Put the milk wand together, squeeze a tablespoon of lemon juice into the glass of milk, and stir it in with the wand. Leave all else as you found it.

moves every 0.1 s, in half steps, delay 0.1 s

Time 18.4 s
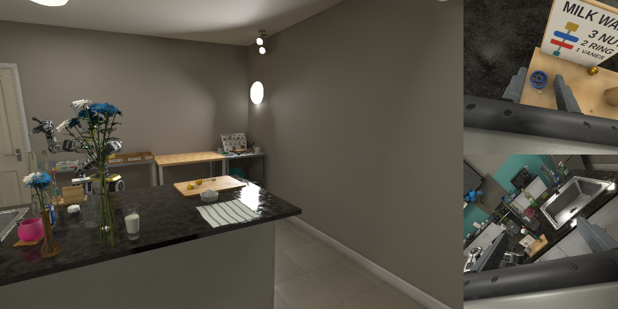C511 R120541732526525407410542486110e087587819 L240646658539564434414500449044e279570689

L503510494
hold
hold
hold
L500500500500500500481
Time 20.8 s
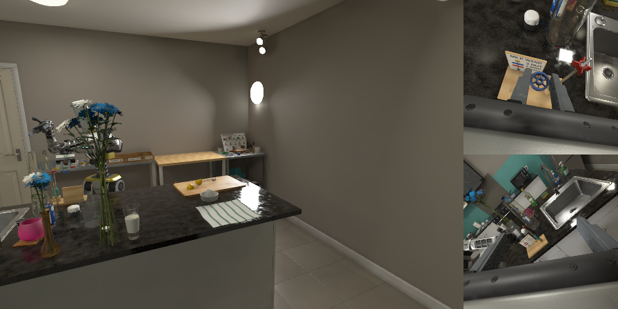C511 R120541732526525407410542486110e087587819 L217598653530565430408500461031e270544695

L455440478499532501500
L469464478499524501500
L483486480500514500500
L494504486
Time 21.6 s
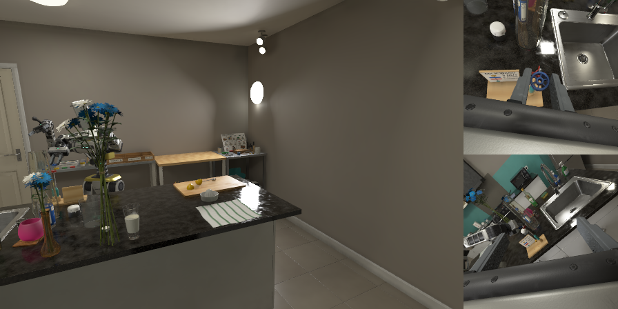C511 R120541732526525407410542486110e087587819 L208588646514565425402500482031e271543695

hold
hold
L501500487
L506502475
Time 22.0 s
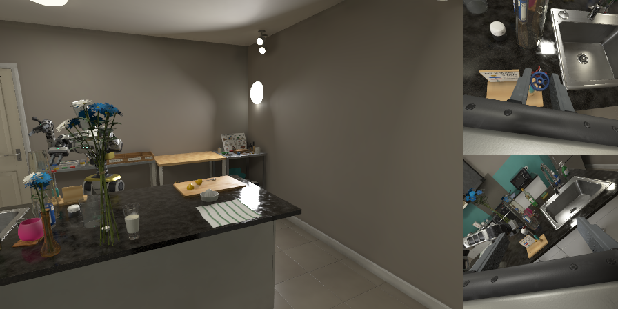C511 R120541732526525407410542486110e087587819 L208588645514565425402500482031e271543695

L506504469
L504504470
L503504483
L501504496
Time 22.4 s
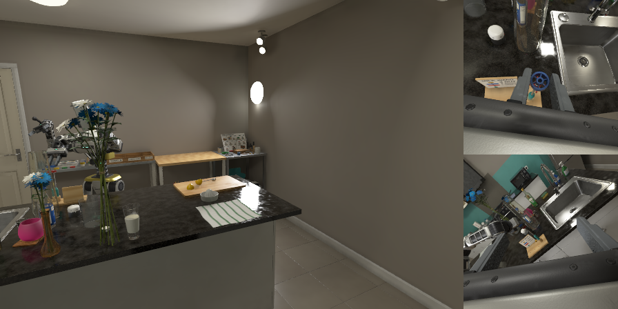C511 R120541732526525407410542486110e087587819 L209589640514565425402500482031e272545695

L500506500
L500508500
L500508500
L499510501e499496501
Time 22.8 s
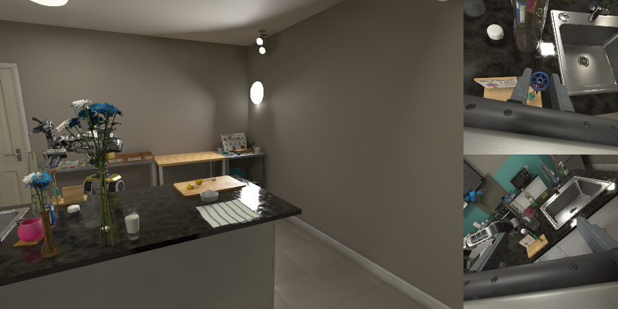C511 R120541732526525407410542486110e087587819 L209590640514565425402500482031e272545694

L500512500
L500512500
L500514500
L500512500
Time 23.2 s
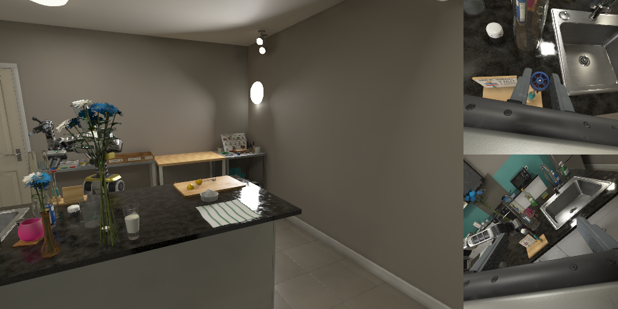C511 R120541732526525407410542486110e087587819 L209593640514565425402500482031e271546694

L500508500
hold
hold
hold
L500500500500500500514
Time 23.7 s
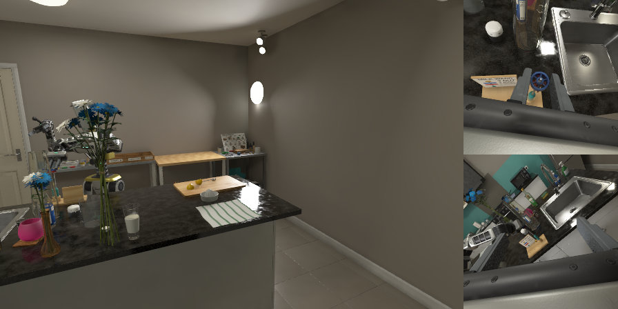C511 R120541732526525407410542486110e087587819 L209594640514565425402500482031e271546694

hold
hold
hold
L497498508
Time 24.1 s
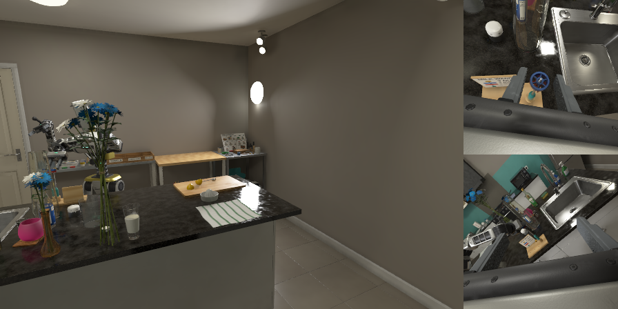C511 R120541732526525407410542486110e087587819 L209595640514565425402500482045e271546694

L496496524
L496498538
L499504550
L510526547
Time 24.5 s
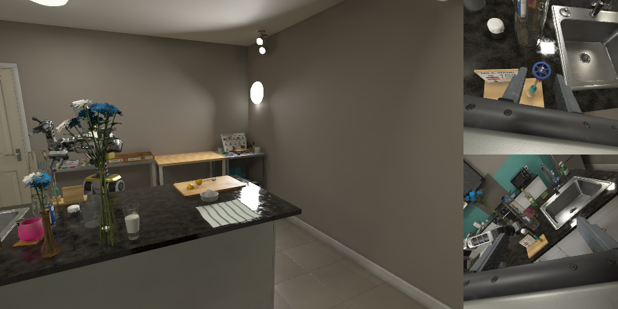C511 R120541732526525407410542486110e087587819 L208594647514564425402500482045e271545694

L527556532
L535580515496496499500
L534590500489492497500e496538484
L527592487484486496500e474544480
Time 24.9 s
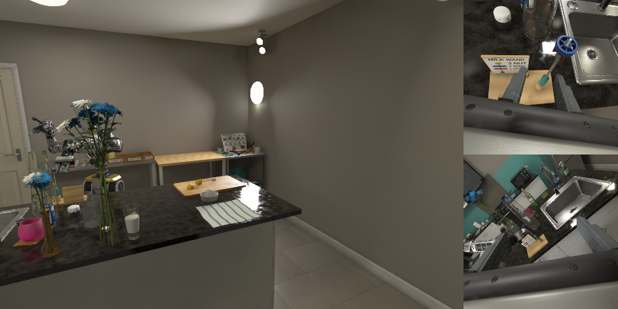C511 R121541732526525407410542486110e087587819 L215610652517561423402500479045e273552692

L520592480480482494500e456556476
L517592477480482494500e452566478
L515586479482486496500e460564483
L511570483489492497500e473552490
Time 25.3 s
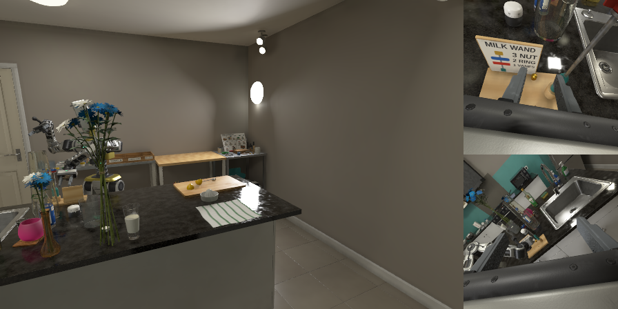C511 R120541731526525407410542486110e087587819 L219628648528550418405500468045e266561688

L506548491496496499500e482534496
L503526497
hold
L500502500
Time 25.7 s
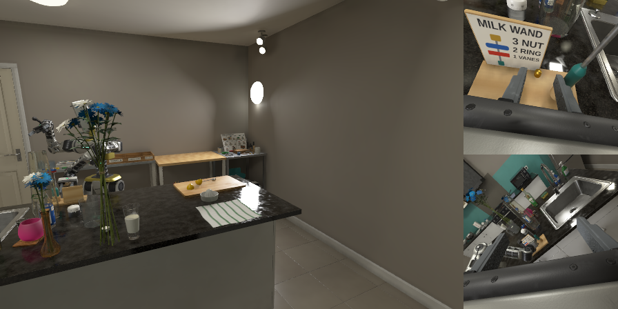C511 R120541732526525407410542486110e087587818 L220637646531547417406500465045e262570687

hold
hold
L500500500500500500478
hold
hold
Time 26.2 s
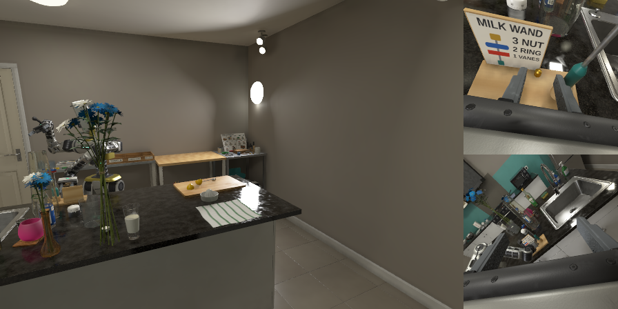C511 R120541732526525407410542486110e087587818 L220637646531547417406500465041e262570687

hold
L499500499500496500500
L497500497500488500500
L500506492500486500500
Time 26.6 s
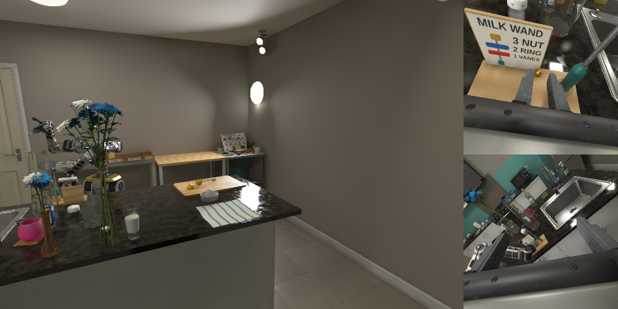C511 R120541732526525407410542486110e087587818 L220637646532547418407500464023e261570687

L507518482500492500500
L511528474500496500500
L513534470
L511530472
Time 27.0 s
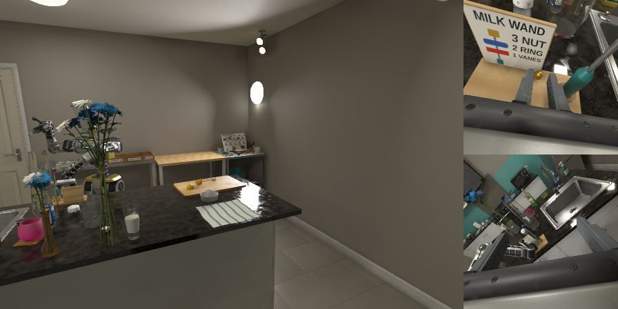C511 R120541732526525407410542486110e087587818 L221641642538547420410500457023e259574687

L510526479
L507518484
L504512490
L503506494
